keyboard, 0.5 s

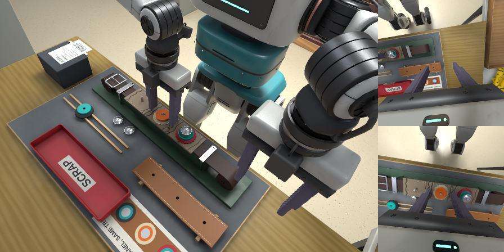R -33 504 426, 0 100 0, 74 0 -67, 65. L 156 401 173, 0 100 0, 74 0 -67, 78. Base. Camera 602, 6 79 60, 100 -7 0

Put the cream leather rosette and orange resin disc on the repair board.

R> f9 x29
